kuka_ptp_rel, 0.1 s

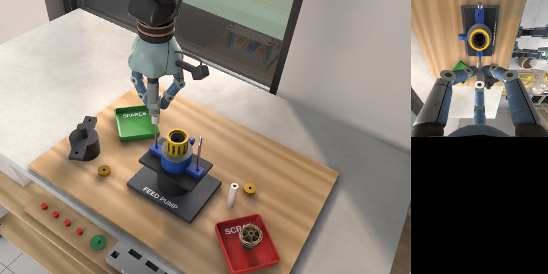R joints 15 11 93 3 65 -159, 453 -119 222, 1 0 -100, -79 61 0, 10, tips 0 -13 146, 12 7 146, -11 7 146. Torso joints 166. Camera -19 -392 689, 67 24 -71, 41 -91 9

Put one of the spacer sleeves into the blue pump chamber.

PTP_REL {A1 -0.11, A2 0.97, A3 1.47, A4 0.06, A5 -2.44, A6 -0.05}
GRIP(0.0)
